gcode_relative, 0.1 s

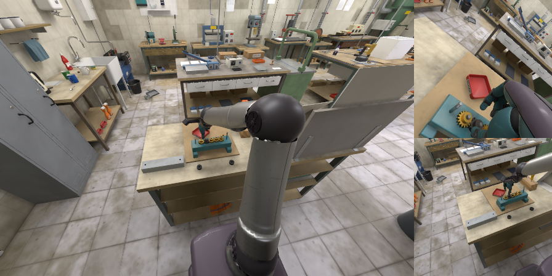R 615 52 161, 0 0 -100, 100 1 0, 19, tips 15 23 124, 16 71 125, 6 44 74, -10 40 66, -21 39 60. Base. Camera 23 138 708, 71 -14 -69, -19 -98 0

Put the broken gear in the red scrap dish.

G91 G1 X0.8 Y-2.1 Z-3.1 A0.0 B0.0 C0.0 S19.6
